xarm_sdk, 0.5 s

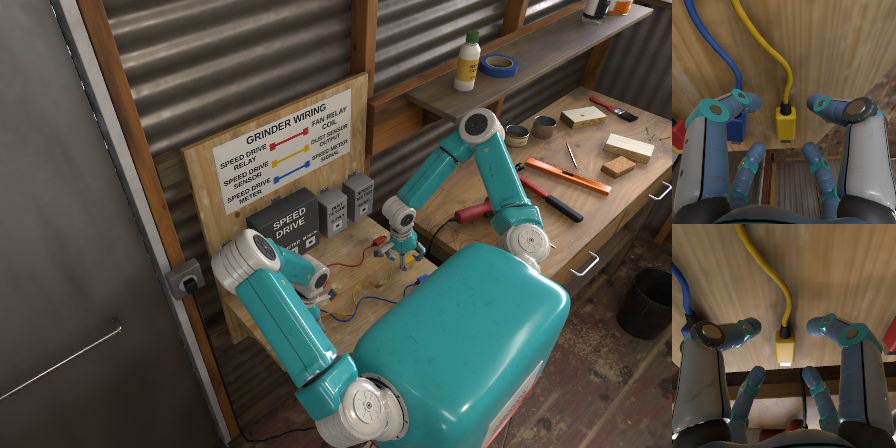R 360 -284 892, -3 -23 -97, 59 -79 17, 57, tips 0 -36 123, 35 0 123, 0 35 123, -35 0 123. L 378 120 891, 2 22 -97, -79 -59 -15, 58, tips 0 36 123, 35 0 123, 0 -35 123, -35 0 123. Base. Camera -213 553 1964, 52 -51 -68, -70 -72 -1
right.set_servo_cartesian([359.7, -284.1, 892.4, 170.2, 9.0, 35.2])
right.set_gripper_position(387)
right.move_thumb(0.0, -35.6, 123.0)
right.move_index(35.2, 0.0, 123.5)
right.move_middle(0.0, 35.2, 123.5)
right.move_ring(-35.2, 0.0, 123.5)
left.set_servo_cartesian([377.8, 120.5, 890.8, -171.1, 9.4, -51.8])
left.set_gripper_position(388)
left.move_thumb(0.0, 35.6, 123.1)
left.move_index(35.4, 0.0, 123.3)
left.move_middle(0.0, -35.3, 123.3)
left.move_ring(-35.3, 0.0, 123.3)
base.move(0.0, 0.0, 0.0)

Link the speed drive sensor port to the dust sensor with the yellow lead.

right.set_servo_cartesian([359.5, -284.0, 877.7, 170.3, 8.5, 34.9])
right.set_gripper_position(260)
right.move_thumb(0.0, -26.1, 123.0)
right.move_index(24.5, 0.0, 123.5)
right.move_middle(0.0, 24.5, 123.5)
right.move_ring(-24.5, 0.0, 123.5)
left.set_servo_cartesian([377.3, 120.8, 877.9, -171.1, 9.4, -51.9])
left.set_gripper_position(269)
left.move_thumb(0.0, 26.1, 123.1)
left.move_index(26.1, 0.0, 123.3)
left.move_middle(0.0, -26.1, 123.3)
left.move_ring(-26.1, 0.0, 123.3)
base.move(0.1, 0.0, 0.0)
